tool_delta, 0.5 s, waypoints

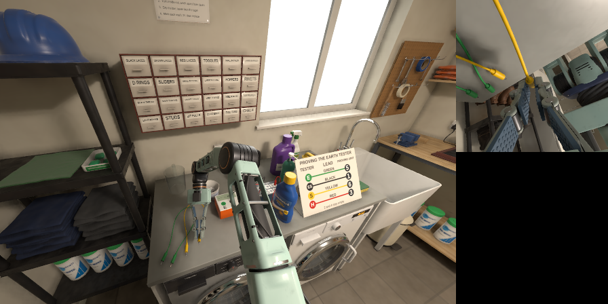R -122 634 417, 5 68 -74, 99 -11 -4, 11. Base. Camera 1605, 0 49 87, 100 0 0

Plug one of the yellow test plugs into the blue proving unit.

R496613382507544547489 B500500500
